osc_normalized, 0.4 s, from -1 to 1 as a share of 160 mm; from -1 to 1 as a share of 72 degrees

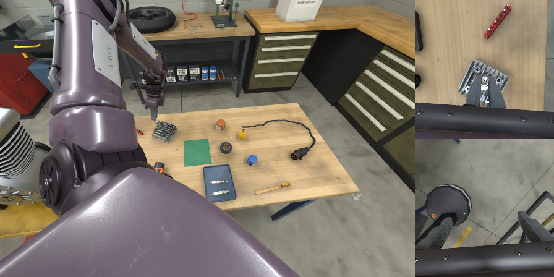R 299 -463 288, 0 0 -100, 0 -100 0, 110. L 327 618 115, -26 5 -96, 73 66 -17, 11. Base. Head 43 53. Camera 108 52 659, 44 41 -80, 69 -73 0

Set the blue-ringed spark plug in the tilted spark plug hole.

[0.003, -0.001, -0.001, 0.000, 0.000, 0.000, -1.00, 0.016, -0.048, -0.127, 0.000, 0.000, 0.000, 1.00, 0.000, 0.000, 0.000, 0.000, 0.000]
